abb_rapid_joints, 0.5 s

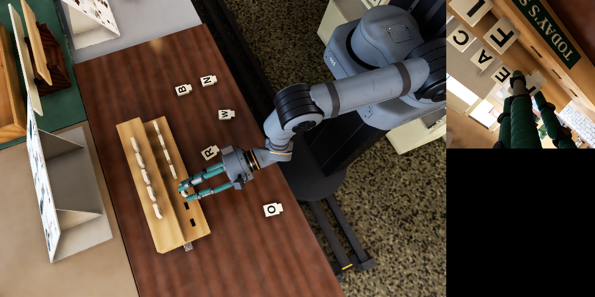R joints -85 97 95 93 22 -101 120, 638 90 107, 97 -4 -25, -25 2 -97, 42. Torso joints 881. Base. Camera 634 344 1013, -15 -34 -93, -92 39 1
MoveAbsJ [-85.2,96.5,95.4,92.7,22.1,-100.5,120.5], vmax, fine, tool0;
g_MoveTo 42.1;
Set_torso [881.0];
Set_base [0.0,0.0,0.0];

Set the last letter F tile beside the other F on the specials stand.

MoveAbsJ [-79.7,97.2,113.3,69.3,19.5,-112.7,126.2], vmax, fine, tool0;
g_MoveTo 36.2;
